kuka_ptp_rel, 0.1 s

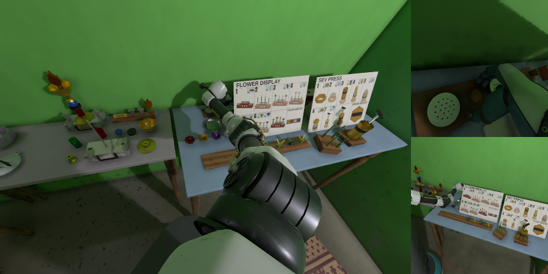R joints 23 53 55 15 -69 67, 387 -767 25, 0 0 -100, 6 -100 0, 61, tips 15 9 125, 24 85 126, 6 84 125, -10 41 65, -22 40 58. Torso joints 305. Base. Head -56 47. Camera 76 -88 622, 33 -55 -77, -83 -56 5

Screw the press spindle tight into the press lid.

PTP_REL {A1 -0.15, A2 0.22, A3 0.41, A4 0.22, A5 -0.31, A6 0.06}
GRIP(61.5)
SET_ring({ring_x 0.0, ring_y -1.0, ring_z 0.1})
